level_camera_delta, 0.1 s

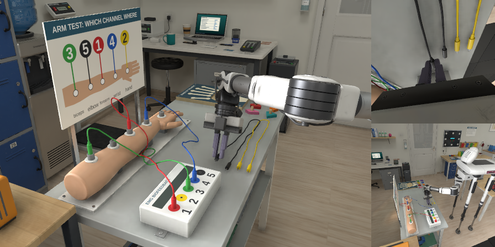R 101 501 851, -15 92 -36, 91 -1 -40, 11. Base. Camera 540, 0 42 91, 100 0 0

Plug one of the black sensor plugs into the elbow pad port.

R494471498511488496489 B500500500
